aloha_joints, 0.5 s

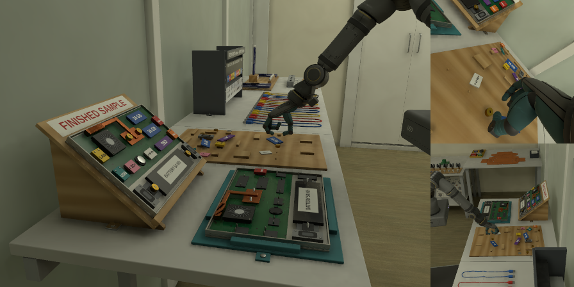R joints 59 49 30 105 -14 0 -25, 494 -222 806, 0 0 -100, 99 -12 0, 16, tips 14 19 90, 14 57 91, 5 37 62. Torso joints 557. Base. Camera 622 885 1124, 6 -95 -30, -100 -6 -1
[1.038, 0.857, 0.516, 1.827, -0.239, -0.007, -0.431, 0.19, 0.014, 0.019, 0.090, 0.014, 0.057, 0.091, 0.005, 0.037, 0.062, 0.557, 0.000, 0.000, 0.000]

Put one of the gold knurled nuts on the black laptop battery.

[0.995, 0.961, 0.464, 1.784, -0.248, -0.076, -0.439, 0.11, 0.014, 0.023, 0.090, 0.014, 0.055, 0.091, 0.005, 0.036, 0.062, 0.557, 0.000, 0.000, 0.000]
